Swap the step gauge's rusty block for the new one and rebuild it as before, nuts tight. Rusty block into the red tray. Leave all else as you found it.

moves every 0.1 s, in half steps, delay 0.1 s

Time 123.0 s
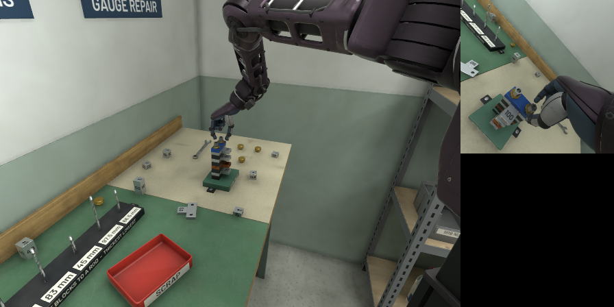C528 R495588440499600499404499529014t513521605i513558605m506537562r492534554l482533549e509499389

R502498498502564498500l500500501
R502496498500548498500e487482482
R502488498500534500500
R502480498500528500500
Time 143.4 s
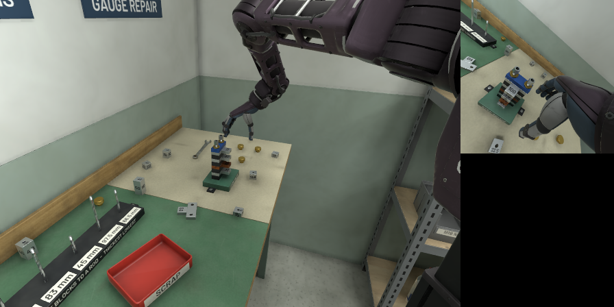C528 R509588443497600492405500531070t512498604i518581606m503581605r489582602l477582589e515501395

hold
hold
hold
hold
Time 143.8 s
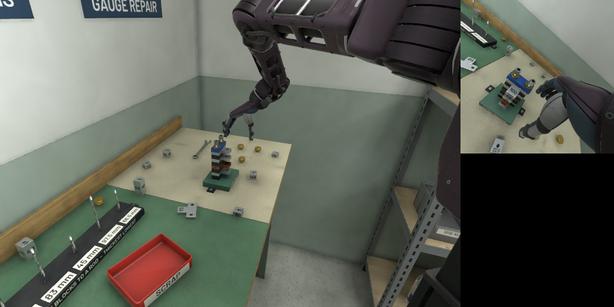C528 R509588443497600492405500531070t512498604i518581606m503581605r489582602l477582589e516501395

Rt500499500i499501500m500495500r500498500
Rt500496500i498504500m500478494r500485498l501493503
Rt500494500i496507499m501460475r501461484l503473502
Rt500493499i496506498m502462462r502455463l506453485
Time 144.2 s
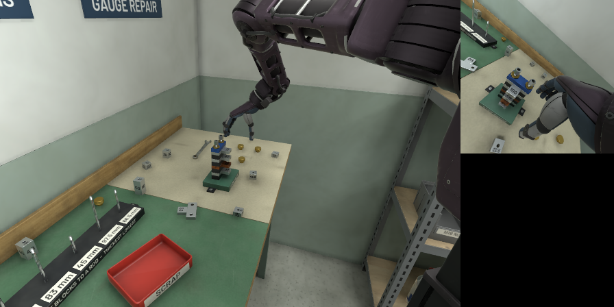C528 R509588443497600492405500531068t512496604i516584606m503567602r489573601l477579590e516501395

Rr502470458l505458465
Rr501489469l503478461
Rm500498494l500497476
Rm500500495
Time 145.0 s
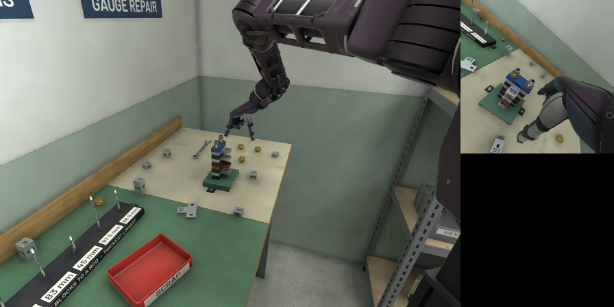C528 R509587443497600492406500534047t512497605i512576607m505536563r491534555l482533551e515500394

R499478496502538498500t500511500i500493499
R499478496502542498500t500512500i500490500
R497480496502542498500t500512500i500489500
R491486495502544498500t500510500i500490500
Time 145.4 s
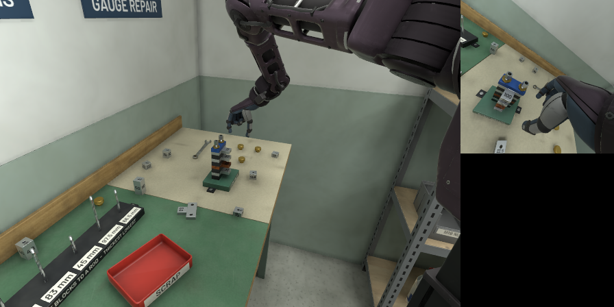C528 R509584443497600493417501556027t512512605i512566606m505536562r491534555l482533550e510495389

R485492494502544498500t500507500i500494500
R479498493501544496500t500502500i500496500
R478500491503542495500t500501499i500496499
R478500491503544495500t501508498i501489498m500500498r500500499l501500499
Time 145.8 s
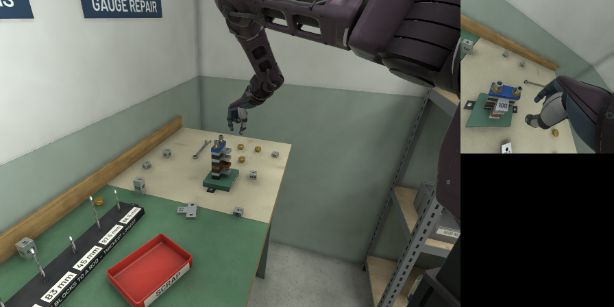C528 R506582442497600495436502577016t513519605i513559606m505536562r491534555l482533550e504493383

R478498491504544497500t500501500i500499500m500501500r501500500l501500500e479488471
R479498493502544498500m500500501
R479498493502542498500i499505501m500500501r500500501
R479498493502542498500
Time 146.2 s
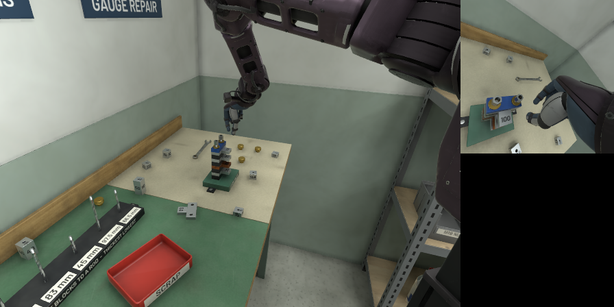C528 R503583441498600497458501591012t513522604i513556605m505537562r492534555l482533550e501491379

R479498493502542498500
R478498491502544498500
R479500493502542498500
R483502493502536498500
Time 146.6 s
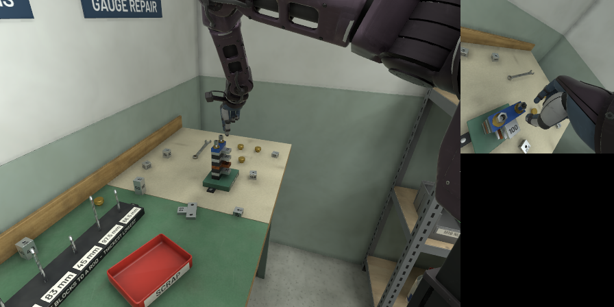C528 R498582440499600499484501599014t513520604i513557606m505537562r492534556l482533550e498489374

R487508494502528498500
R493520495502518498500
R498528498
R500522498
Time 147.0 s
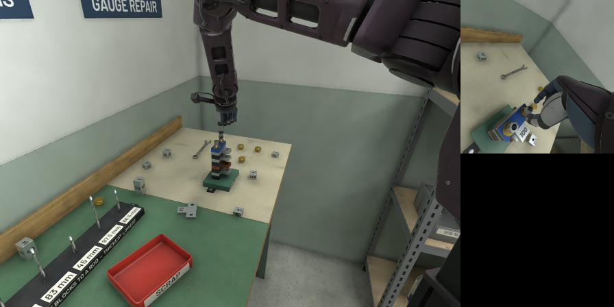C528 R495585440500600500505500600014t513520604i513557606m505537562r492534556l482533550e497492372

hold
R502500498
hold
hold
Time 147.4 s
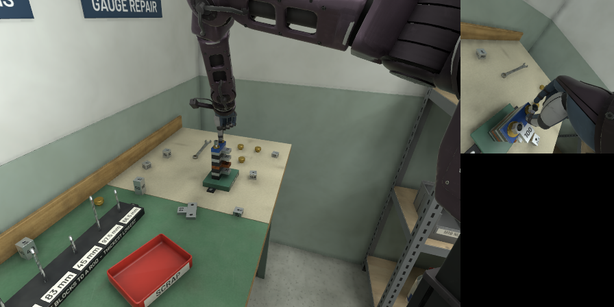C528 R495587440500600500505500600014t513520604i513557606m505537562r492534556l482533550e496493372

hold
R500498498t500506500i500494500
R500496498
Ri501494500
R502496498t500505500i501494500
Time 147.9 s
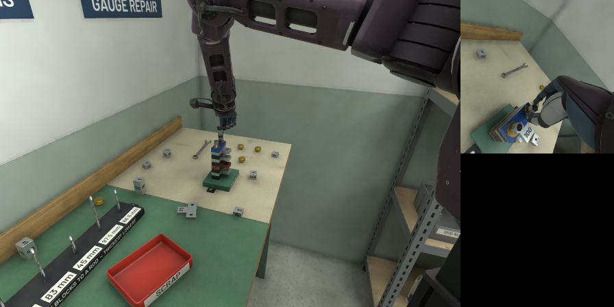C528 R495587440500600500505500600007t513525605i513553606m505536562r492534556l482533550e496493372

Rt500504500i501494500
Rt500505500i501494500
Rt500503499i500495498
Rt501508497i501491496m500500498r500500498l500500498
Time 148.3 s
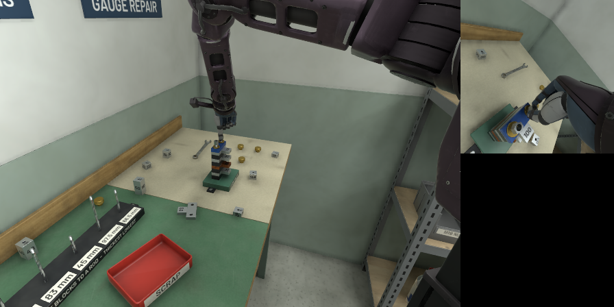C528 R495587440500600500505500600003t512527605i514549607m505536562r492534556l482533550e497492372

Rt502513495i502488494m500500497
Ri502489496r500500497
Ri502488496m500500497l501500498
R502498498500496500500m500500497r500500498
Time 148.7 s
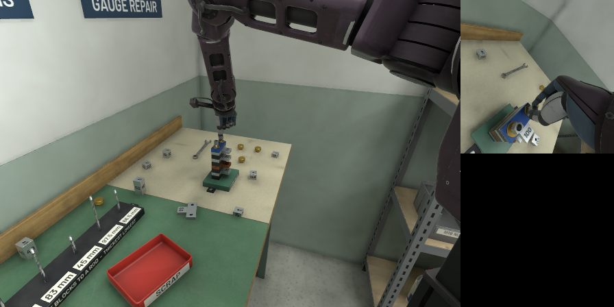C528 R495587440500600500505500600002t513528604i514549605m505537560r492534553l482533548e496493372

R502498498500474500500t501512496r500500498l501500498
R502498498500448500500
R502498498500430500500m500500497r500500498l500500498e501518508
R502496498500430500500
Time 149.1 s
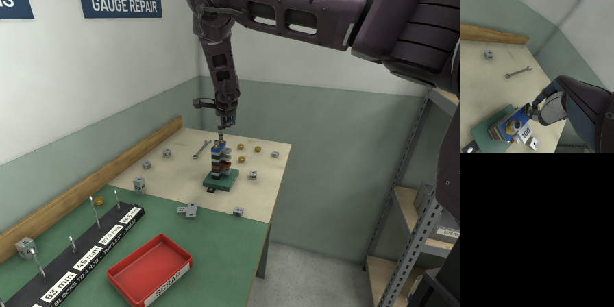C528 R495587440500600500484500599002t513528604i513548606m505537557r492533551l483533546e496495372

R504488497500450502500r500500498l500500498
R504476497500470502500m500500498r500501498
R502460498500482502500
R497450492500482500500
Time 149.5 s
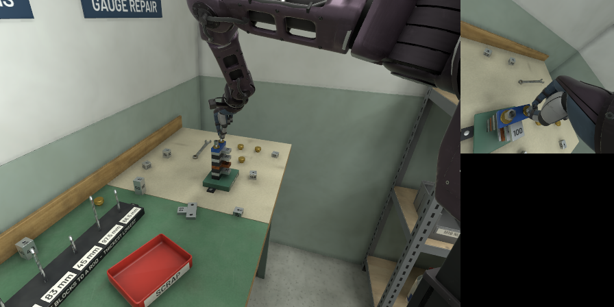C528 R495584440500600500455500589002t513528604i513548606m505537554r492534549l482533544e497493373

R482452477500476500500m500501499r500501499l500501499
R462464456500470500500e494468477
R441480435500466500500
R428496421500464500500
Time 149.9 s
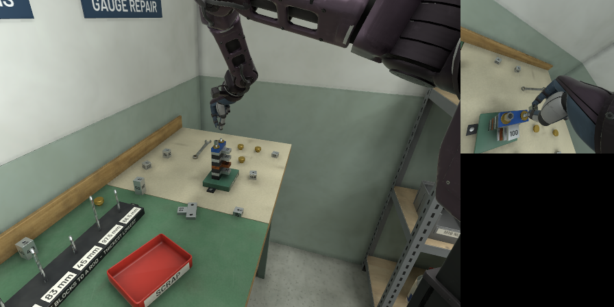C528 R492577436500600500443500582002t513528604i513549606m505538553r492535548l482534544e496488370

R426520417500462500500r499501499l500501499
R433544424500466500500
R453576447500476500500e479564481
R472600468500486500500e488580502
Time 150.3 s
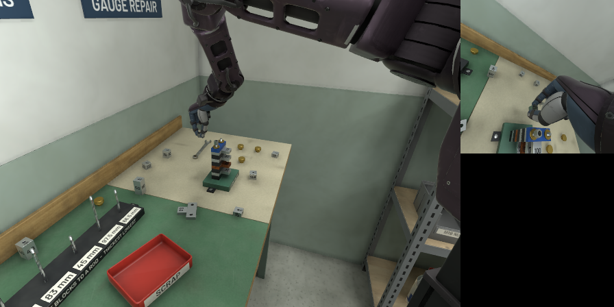C528 R477581421500600500424500565003t513528604i513549606m505538553r491536547l482535543e490493360

R490614487e494602511
R499618496
R502616498e501642480
R504614497500500502500e511652468
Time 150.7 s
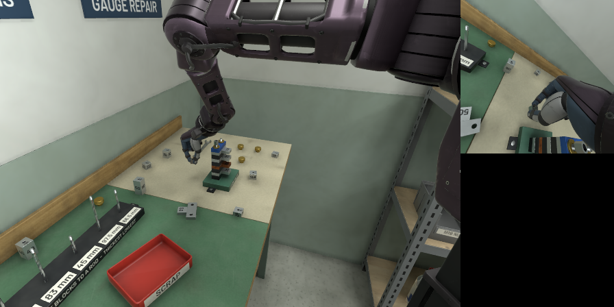C528 R475603418501600500421500562003t513528604i513548606m505538553r491536547l482535543e489514360

R501598496e519638467
R501574496e523598482
R502548498e520566487
R502526500e513538496
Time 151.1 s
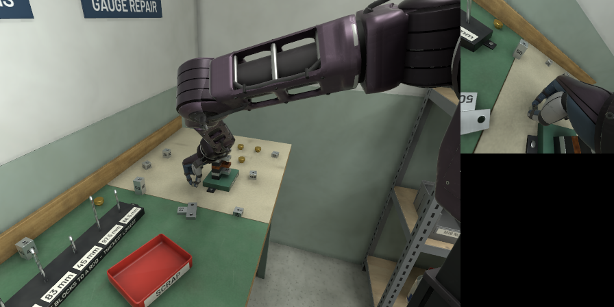C528 R475620418500600500421500562003t513528604i513548606m505538553r491536547l482535543e493535355

R502510498e508520497
R502502498
hold
hold
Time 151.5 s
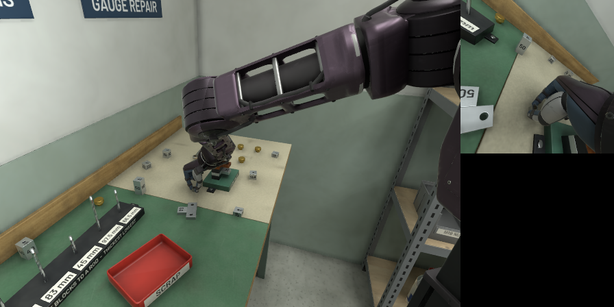C528 R475622418499600500421499562003t512528604i513548606m505538553r491536547l482535543e494537354

R500500498
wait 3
R502500498t501507498i501492497
Rt500501500i500499500
Rt500498500i500502500
Rt500497500i499504500
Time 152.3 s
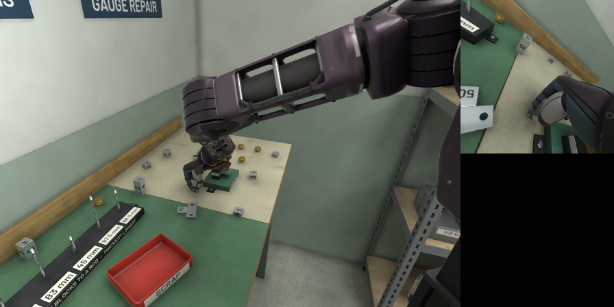C528 R475622418500600500421500562004t512526605i513548606m505538553r491536547l482535543e494537354

Rt500493500i499510500m500500501r500500501l500500501
Rt500492500i499512500m500501503r500498503
Rt500491500i499512500m500500504r500499505l501498504
Rt501493500i500509500m500499507r500499503l500499503
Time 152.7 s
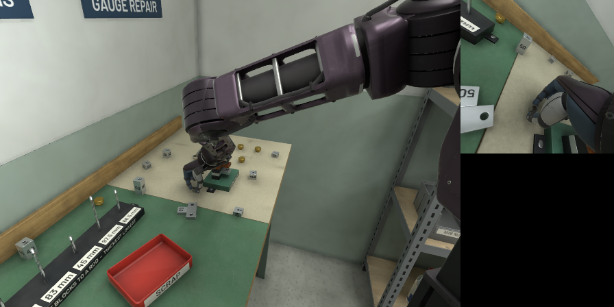C528 R475622418500600500421500562014t512521604i513556605m505538555r491534549l481535544e494537354

R502490500t501495500i500506500r500500502l501499505
R502468500500502500500t501499500i500503500m500499505r500500505l500499504e493494483
R502438498500504500500t500505500i500497500r500500504l501499503e485486468
R501406496500508500500t500511499i501491499m500499500r500500501l501500500e475464461
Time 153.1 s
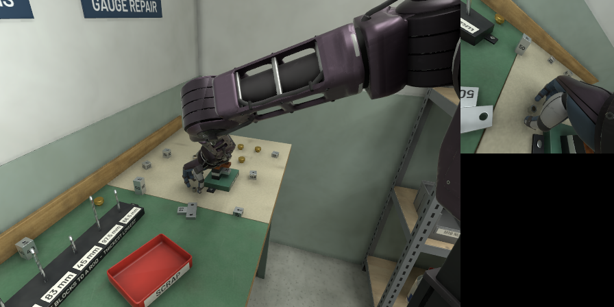C528 R475621418500600500422500562022t513516604i513563605m505537561r491534552l482533548e493536353

R502386498500512500500t500504500i500496500m500500501r500500501l500500501e469432469
R502376500500514500500t500502500i500498500e468410481
R507376503500514500500t500497501l500500501
R518380509500516500500t500502500i500498500
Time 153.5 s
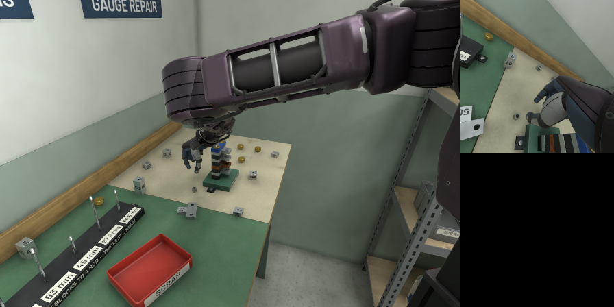C528 R475601418500600500426500567012t513522604i513558605m505536562r491534555l482533550e488526346

R533396519500516500500t500499500i500500501
R552432532500516500500t500499500
R566470544500514498500i500501500e507480545
R573502551500512500500
